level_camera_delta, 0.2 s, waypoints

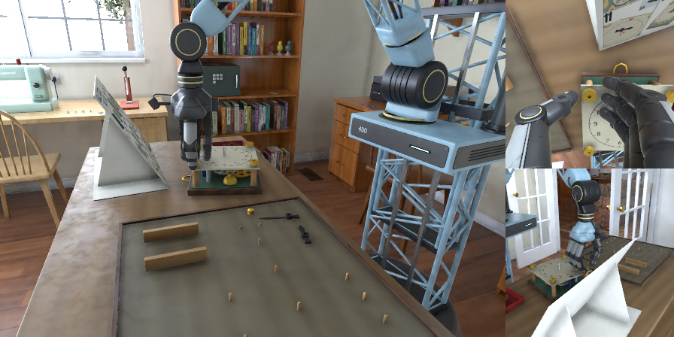R -147 290 789, 0 100 0, -4 0 100, 38, tips 0 -31 176, 30 29 178, 0 30 179, -30 29 178. Base. Camera 396, 1 38 93, 100 -2 0

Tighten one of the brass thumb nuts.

R500500499499448500499t500500500i500500500m500500500r500500500 B500500500
